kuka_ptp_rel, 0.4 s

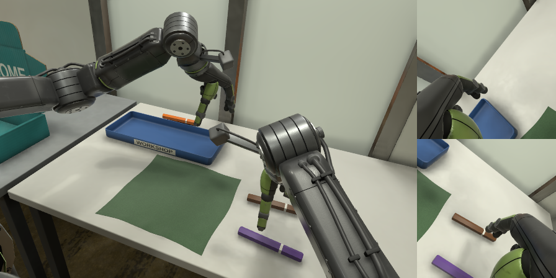R joints 63 52 -55 118 56 -81 41, 491 -187 114, 0 1 -100, 96 27 1, 96, tips 15 -12 123, 24 105 124, 6 106 125, -10 40 66, -21 39 59. L joints 75 14 -52 86 38 -100 50, 590 50 179, 0 0 -100, -100 0 0, 96, tips 15 12 123, 24 -105 124, 6 -106 125, -10 -40 66, -22 -39 60. Torso joints 342. Base. Camera 89 -356 499, 65 55 -52, 67 -74 6

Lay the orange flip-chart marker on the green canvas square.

R: PTP_REL {A1 0.02, A2 -0.12, A3 -0.05, A4 -0.21, A5 -0.02, A6 0.02, A7 -0.09}
L: PTP_REL {A1 -0.01, A2 -0.02, A3 -0.01, A4 -0.24, A5 0.01, A6 0.15, A7 -0.11}
SET_base({forward 11.0, left -0.3, turn_left -1.18})
